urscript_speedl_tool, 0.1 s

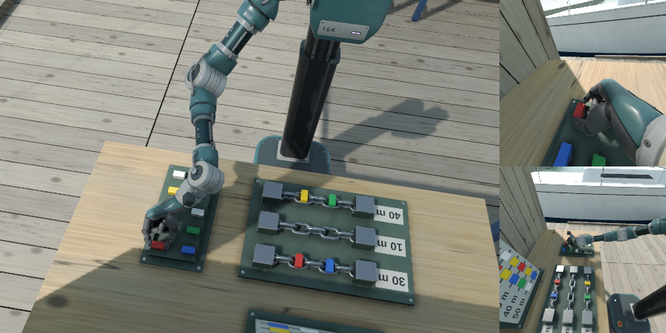R -197 949 337, -10 72 -68, -99 0 15, 16, tips 15 24 124, 15 68 125, 6 43 70, -10 41 62, -21 39 56. Base. Camera 986, 4 85 52, 100 -5 0

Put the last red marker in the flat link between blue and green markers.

speedl(in_tool([0.007, 0.001, -0.007, 0.00, 0.00, 0.00]), a=5)
rq_move(251)
set_thumb([0.000, 0.000, 0.000])
set_index([0.000, 0.000, 0.000])
set_middle([-0.001, 0.000, -0.017])
set_ring([0.000, 0.000, -0.016])
set_little([-0.005, -0.001, -0.016])
set_base([0.000, 0.000, 0.00])
